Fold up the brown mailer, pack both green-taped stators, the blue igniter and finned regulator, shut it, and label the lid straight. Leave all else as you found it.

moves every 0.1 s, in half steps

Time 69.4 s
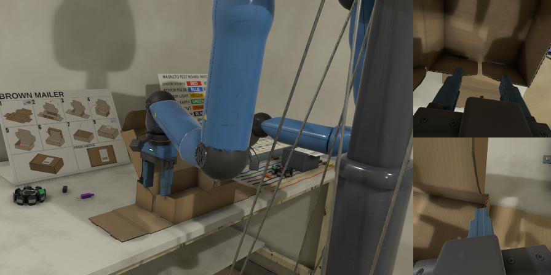C514 R509599547437573527539500592000e610548484 L475601495500600500573500431062e512552425

L499516506
L501520504
L502524500
L502530500
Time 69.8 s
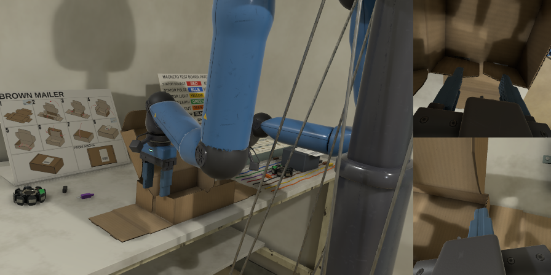C514 R509599547437572527539500592000e609548484 L475602495500600500573500431061e512551426

hold
hold
R502506500
R506486499495502493500
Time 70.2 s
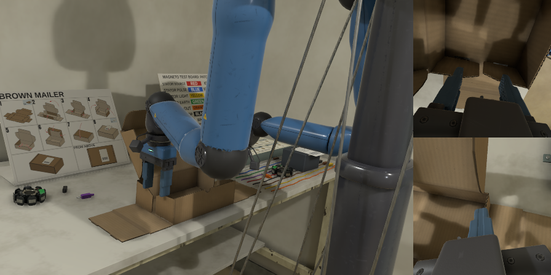C514 R509599546438574526539500592000e609548484 L475602495500600500573500431061e512551426

R520482501488516483500
R540492501482532472500
R550506500480538466500
R548518500478538467500
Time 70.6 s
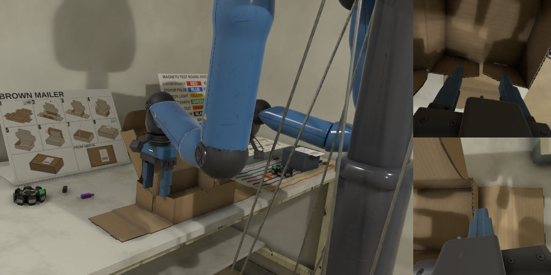C514 R519597546460587527559502581000e609549486 L475602495500600500573500431061e512552426

R532550498483530476500
R513576492490518483500
R490560481
R475526475
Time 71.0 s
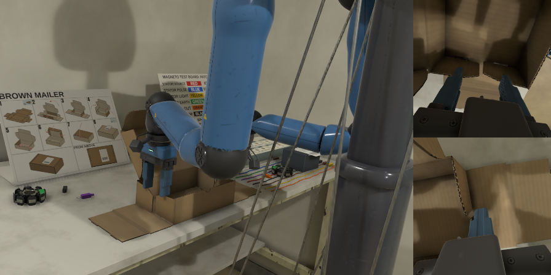C514 R520609542472593526568500573000e606550490 L475602495500600500573500431061e512552426

R496502499498500496500
R524490531493500495500 L502530500
R546480557486502486500
R560476571479500476500
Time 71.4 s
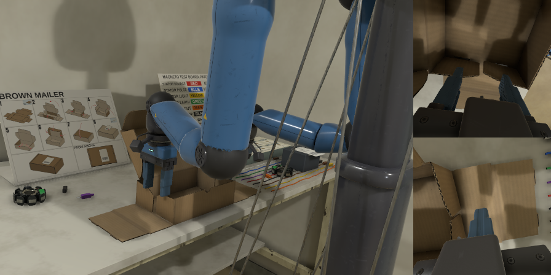C514 R527606550480596519568500573000e603550489 L475602495500600500573500431061e512551426

R566488576477500475500
R568506578479500476500
R569516580481500478500
R564518574481500478500
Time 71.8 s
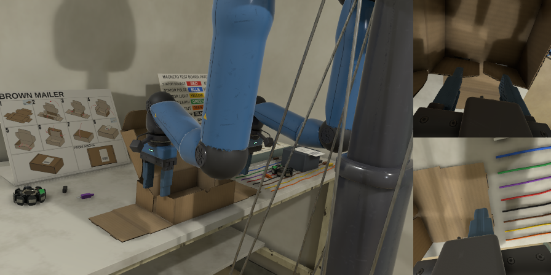C514 R543607566495600503568501573000e591552497 L475602495500600500573500431061e512551426

R540512545488500485500
hold
hold
hold
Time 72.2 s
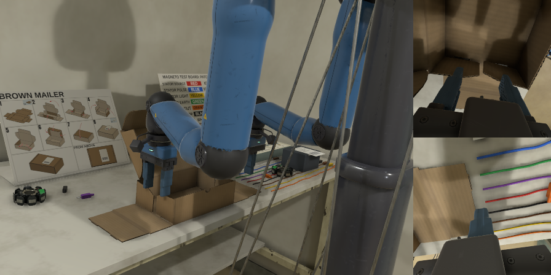C514 R546608570500600500568500573000e588551502 L475602495500600500573500431061e512551426

hold
R497504504
R495506505
hold
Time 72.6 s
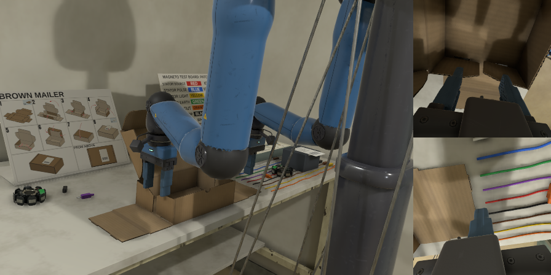C514 R546608570500600500568500573000e587551503 L475602495500600500573500431061e512551426

hold
hold
R494528503
R492552503
R494544501500502500500
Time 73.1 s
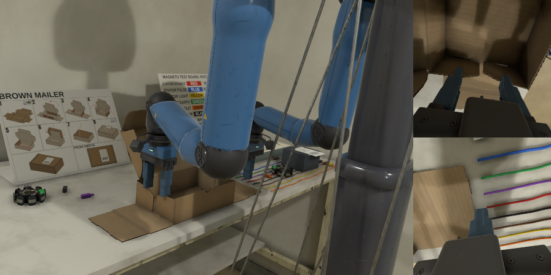C514 R545614570500600500568500573000e587551503 L475602495500600500573500431061e512551426

R496524502
R496514502
R496512502
R496512502
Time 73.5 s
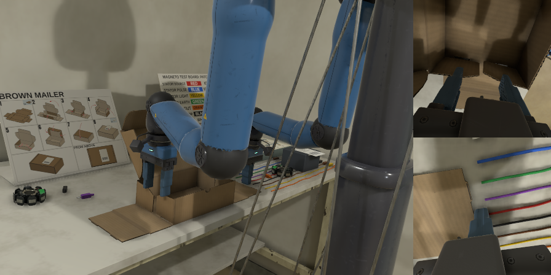C514 R545618570500600500569500573000e587551503 L475602495500600500573500431061e512551426

R496512501
R494508499
R491508495
R489508491
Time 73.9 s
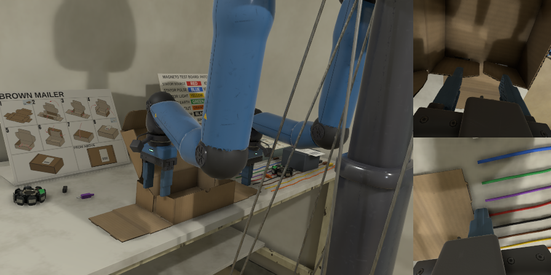C514 R545618570500600501569500573000e587551503 L475602495500600500573500431061e512551426

R487506490
R489498491
R491488493
R489476491
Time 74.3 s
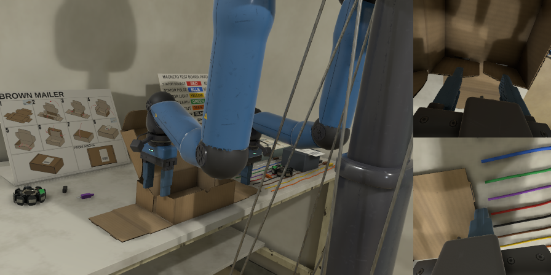C514 R544617569500600501569499573000e587551503 L475602495500600499573500431061e512552426

R487468490
R484468486
R482470484496500502500
R480474482489498509500
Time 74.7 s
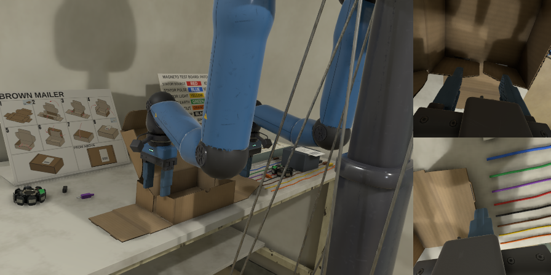C514 R542609567500600501569499573000e588551502 L475602495500600500573500431061e512551426

R480480482482498514500
R484490486485500512500
R489502491
hold
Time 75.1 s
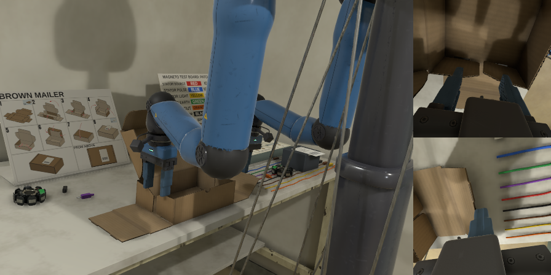C514 R541606566493600494568509572000e587551503 L475602495500600500573500431061e512551426

hold
hold
R484500488484500514500
R477494479469500528500
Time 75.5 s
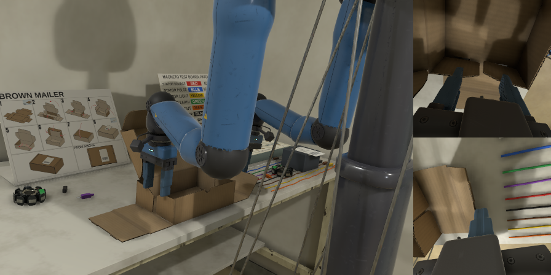C514 R539604564486598486567520571000e587551503 L475602495500600500573500431061e512551426

R473496475466500531500
R473504475467500528500
R472518473475500521500
R470534472482500514500
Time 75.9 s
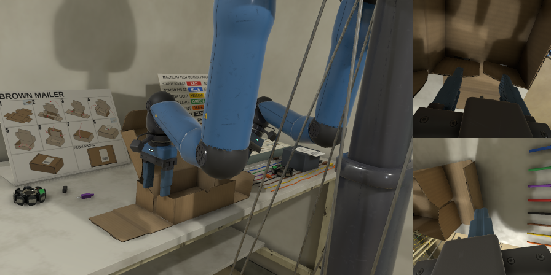C514 R535605559468589467561546565000e586551507 L475602495500600500573500431061e512551426

R475554477489500507500
R485550492495500505500
R494546497
R496538499
